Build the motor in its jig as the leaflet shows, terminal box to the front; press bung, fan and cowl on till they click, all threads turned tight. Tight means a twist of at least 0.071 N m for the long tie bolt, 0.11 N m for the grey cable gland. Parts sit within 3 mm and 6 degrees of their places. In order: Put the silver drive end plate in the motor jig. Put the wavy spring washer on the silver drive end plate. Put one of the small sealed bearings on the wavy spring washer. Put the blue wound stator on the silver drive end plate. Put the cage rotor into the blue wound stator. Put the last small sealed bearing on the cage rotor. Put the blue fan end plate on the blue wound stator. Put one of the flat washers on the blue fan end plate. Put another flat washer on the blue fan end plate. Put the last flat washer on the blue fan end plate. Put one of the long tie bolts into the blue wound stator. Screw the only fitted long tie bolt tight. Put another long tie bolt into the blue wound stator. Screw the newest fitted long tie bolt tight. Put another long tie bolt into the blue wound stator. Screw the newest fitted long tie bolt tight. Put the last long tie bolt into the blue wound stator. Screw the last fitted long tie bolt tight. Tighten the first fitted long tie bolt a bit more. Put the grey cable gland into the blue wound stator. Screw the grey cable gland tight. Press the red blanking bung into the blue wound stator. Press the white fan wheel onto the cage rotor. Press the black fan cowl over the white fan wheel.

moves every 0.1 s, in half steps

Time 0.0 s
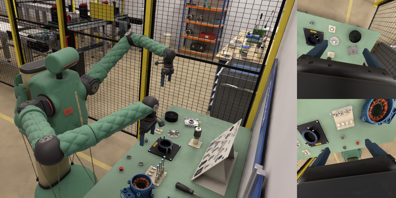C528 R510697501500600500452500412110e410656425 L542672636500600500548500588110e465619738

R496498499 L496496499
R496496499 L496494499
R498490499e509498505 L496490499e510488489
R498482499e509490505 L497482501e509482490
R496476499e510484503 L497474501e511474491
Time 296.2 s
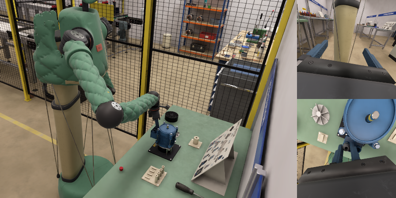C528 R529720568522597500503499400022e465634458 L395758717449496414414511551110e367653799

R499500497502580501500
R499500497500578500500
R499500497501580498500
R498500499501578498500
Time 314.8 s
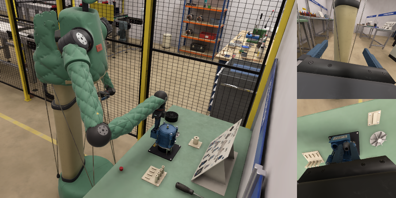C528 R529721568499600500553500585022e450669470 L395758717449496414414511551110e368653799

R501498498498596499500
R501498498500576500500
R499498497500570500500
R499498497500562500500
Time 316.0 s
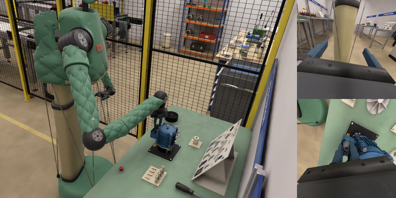C528 R529721568499600500599501514022e443682477 L395758717449496414415511551110e368653799

hold
R498498499500502500510
R498498499500502500509
hold
hold
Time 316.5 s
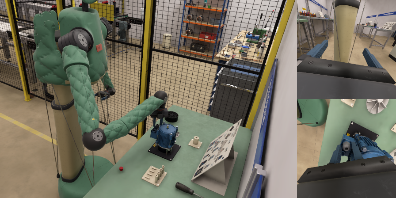C528 R529721568499600500599501514031e443682477 L395758717449496414415511551110e368653799

R499498497500500500500
hold
hold
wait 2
R496472499
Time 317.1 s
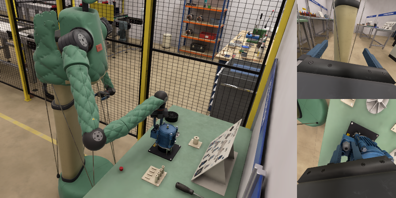C528 R529720568499600500599501514031e443682477 L395758717449496414415511551110e368653799

R495442496
R488412486e526446464
R476400471500500500503e520426445
R454416441500498500500e478428432
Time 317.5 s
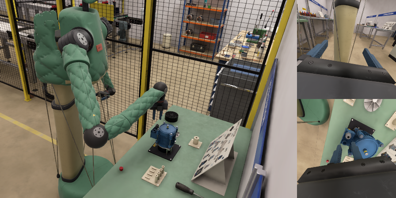C528 R526703564500600500599500514032e447672471 L395758717449496414414511551110e368653799

R432452417502498501505
R421494401502498501500
R420530403500498500500
R424554404500498500500
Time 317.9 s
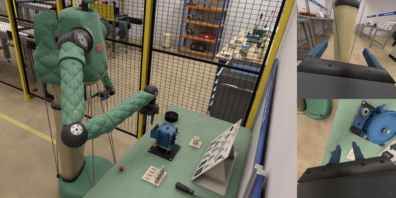C528 R510704545500600500599500516036e427659455 L395758717449497414414511551110e367653799

R430564410500496500504
R430570412
R429574414
R431574415500498500500
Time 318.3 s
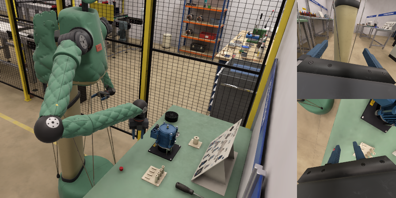C528 R496719526500600500598500518040e406645444 L395758717449497414414511551110e368653799

R433574415
R434572420500498500500
R435572420
R443568429500498500500
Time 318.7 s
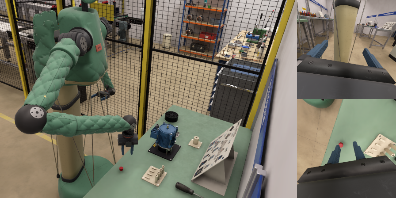C528 R482735509500600500598500519040e393631439 L395758717449497414414511551110e368653799

R453558443500498500500
R467544460
R477532474
R487516487
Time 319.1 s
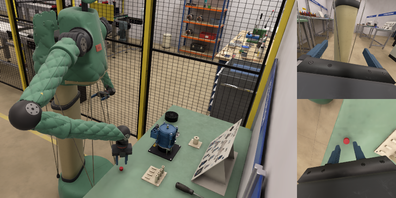C528 R476745501500600501598500520040e389626438 L395758717449497414414511551110e368653799

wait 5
R499496502
hold
hold
R499498502
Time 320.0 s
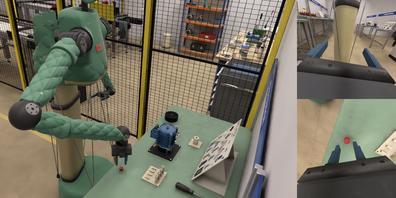C528 R476744501500600500598500520040e388626438 L395758717449497414415511551110e368653799

hold
R499510502e504504499
R501530504
R501542504
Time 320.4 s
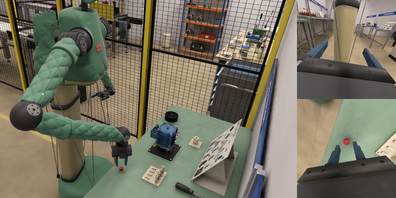C528 R476748501500600500598500520040e390628438 L395758717449497414415511551110e368653799

R499540502
R498528499500498500460
R497512501
hold
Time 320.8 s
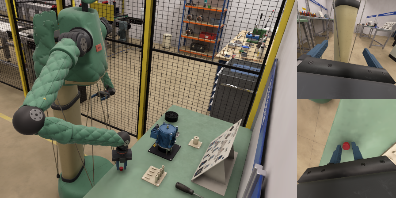C528 R476754502499600501598500521022e390633439 L395758717449497414415511551110e368653799

hold
hold
hold
hold
R504472508500496500500
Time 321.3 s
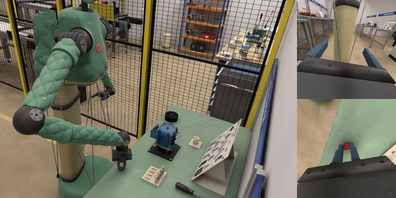C528 R476754502499600501598501521021e390633439 L395758717449497414415511551110e368653799

R513446519500492500500
R531422540500484500500
R548408560500476500500
R557404571500470500500
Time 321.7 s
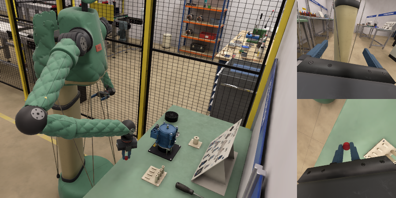C528 R484737511499600500594500534021e393632439 L395758717449497414414511551110e368653799

R563404579500466500500
R566406582500466500500
R564410582500466500500e575554522
R566410582500464500500e588552526
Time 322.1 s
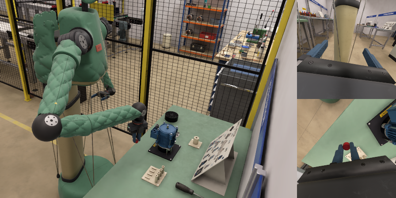C528 R498718528499600500583500556021e405642443 L395758717449497414415511551110e368653799

R568412583500464500500
R570420588500462500500
R573432593500460500500
R574462596499460502500
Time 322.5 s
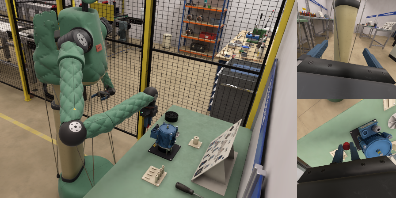C528 R513703547499600500564501577021e427654451 L395758717449496414415511551110e368653799

R575494594500460500500
R555538570500470500500
R530568537501484498500
R510570514501492498500
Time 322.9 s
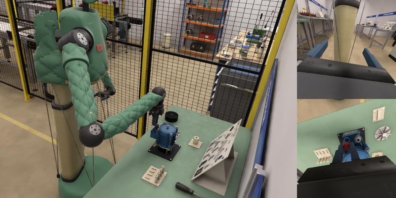C528 R524712560498600499548501588021e443665464 L396758717449496414415511551110e368653799

R500550500
R496526499
hold
hold
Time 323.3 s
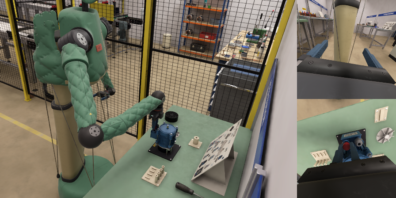C528 R524717560499600499547501588021e443667465 L395758717449497414414511551110e367653799

hold
hold
hold
R496498494
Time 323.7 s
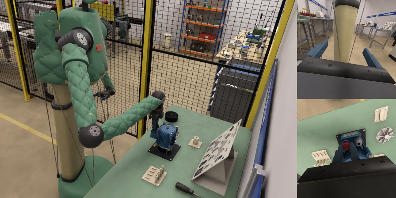C528 R524717560499600499547501588021e443667465 L395758717449496414414511551110e368653799

hold
R496498494
hold
hold
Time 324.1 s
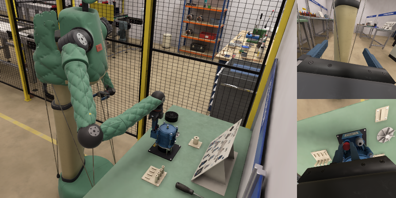C528 R524717559499600499548501588021e442667464 L395758717449496414415511551110e368653799

R500508500
R501516498
R499520497
R498516499
